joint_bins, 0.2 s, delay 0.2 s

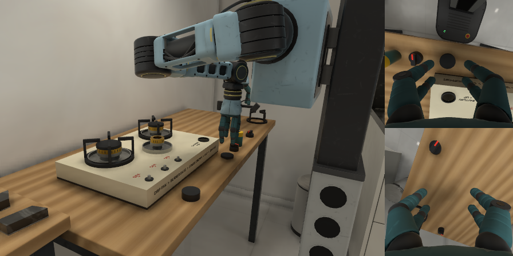R joints 76 105 -85 124 88 -80 -14, 325 -438 139, 0 1 -100, 83 56 1, 78, tips 19 -47 131, 19 47 131, -19 47 131, -19 -47 131. L joints 79 0 -102 116 75 -85 38, 222 -71 80, 0 1 -100, -18 98 1, 54, tips 19 35 131, 19 -34 131, -19 -35 131, -19 35 131. Torso joints 711. Base. Camera -76 765 361, 45 -85 -28, -88 -48 3

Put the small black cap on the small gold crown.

125 133 127 101 135 131 110 179 128 128 128 128 128 128 128 128 128 128 128 128 128 128 128 128 128 128 128 123 128 128 128 128 128 128 128 128 128 128 128 128 128 128 128 128
